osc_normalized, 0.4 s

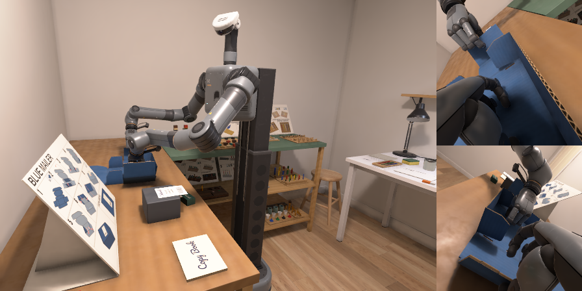R 481 -278 53, 2 18 -98, 12 98 18, 25, tips 18 15 108, 26 70 109, 6 44 75, -13 40 66. L 478 -55 2, 0 0 -100, -12 99 0, 29, tips 17 -16 108, 27 -78 109, 6 -44 75, -13 -40 66. Base. Camera 551 1112 452, -37 -89 -25, -93 37 4

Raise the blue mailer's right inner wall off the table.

[-0.001, -0.013, -0.012, 0.018, -0.003, 0.018, 0.56, 0.000, 0.000, 0.000, -0.004, -0.037, 0.000, 0.000, 0.000, 0.000, 0.000, 0.000, 0.000, 0.000, 0.000, 0.000, 0.000, 0.000, 0.000, 0.23, 0.000, 0.000, 0.000, 0.000, 0.000, 0.000, 0.000, 0.000, 0.000, 0.000, 0.000, 0.000, 0.000, 0.000, 0.000]
